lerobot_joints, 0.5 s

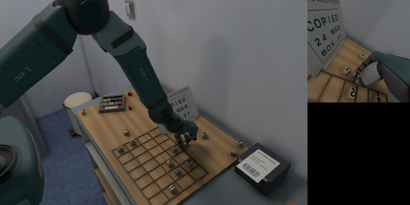R joints 6 51 109 -15 11, 611 -34 33, -2 12 -99, 97 -25 -5, 4, tips 15 32 124, 16 58 126, 7 44 72. Torso joints 716. Base. Camera 207 -482 655, 43 69 -58, 82 -57 -6
{"j1.pos": 5.7, "j2.pos": 51.1, "j3.pos": 108.9, "j4.pos": -14.5, "j5.pos": 11.0, "grip.pos": 4, "thumb_x.pos": 15.5, "thumb_y.pos": 31.9, "thumb_z.pos": 124.2, "index_x.pos": 15.7, "index_y.pos": 58.0, "index_z.pos": 125.8, "middle_x.pos": 6.5, "middle_y.pos": 43.8, "middle_z.pos": 72.2, "t1.pos": 716.5, "forward.pos": 0.0, "left.pos": 0.0, "turn_left.pos": 0.0}

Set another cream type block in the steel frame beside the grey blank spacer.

{"j1.pos": 1.5, "j2.pos": 43.3, "j3.pos": 119.5, "j4.pos": -17.4, "j5.pos": 10.9, "grip.pos": 1, "thumb_x.pos": 15.5, "thumb_y.pos": 34.1, "thumb_z.pos": 123.6, "index_x.pos": 16.0, "index_y.pos": 55.9, "index_z.pos": 125.1, "middle_x.pos": 6.7, "middle_y.pos": 43.7, "middle_z.pos": 72.1, "t1.pos": 716.5, "forward.pos": 0.0, "left.pos": 0.0, "turn_left.pos": 0.0}
